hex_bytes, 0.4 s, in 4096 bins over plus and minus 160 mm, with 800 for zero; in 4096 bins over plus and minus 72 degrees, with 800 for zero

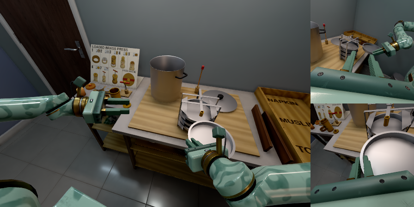R 130 412 236, -18 58 80, 98 1 22, 9. L -102 299 309, 98 14 14, 15 -1 -99, 36. Base. Camera 1412, 0 68 73, 100 0 0

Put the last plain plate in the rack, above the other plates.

8827DA90C7F37F57EFFF0800800800800800800ABB800800800
